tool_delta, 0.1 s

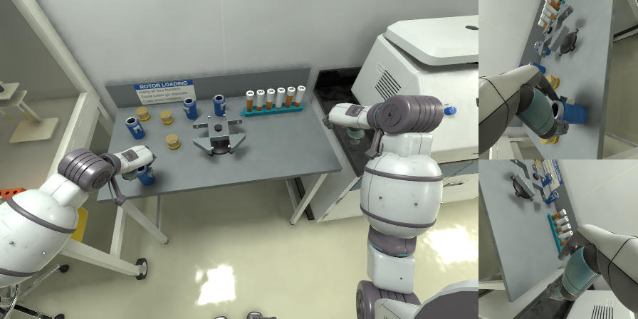R 328 533 470, 31 90 29, -68 0 73, 40, tips 22 17 153, 22 99 154, 9 54 93. L -344 653 405, -32 92 24, -60 1 -80, 27, tips 22 -25 153, 22 -90 154, 8 -54 90. Base. Camera 1500, 0 83 56, 100 0 0

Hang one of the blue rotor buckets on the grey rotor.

R500500500500500500501t500499499i500500500m500500500 L493500483500500500485t501477495i503523495m500500496 B500500500
